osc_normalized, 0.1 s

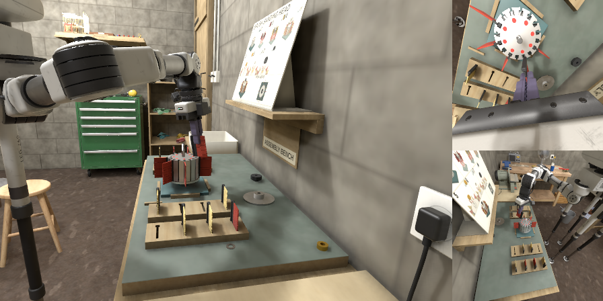R 687 67 205, 16 2 -99, 66 74 12, 2. Base. Camera 632 -762 377, 17 96 -24, 99 -16 3

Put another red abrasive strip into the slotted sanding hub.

[0.000, 0.000, -0.019, 0.000, 0.000, 0.014, 1.00, 0.000, 0.000, 0.000]
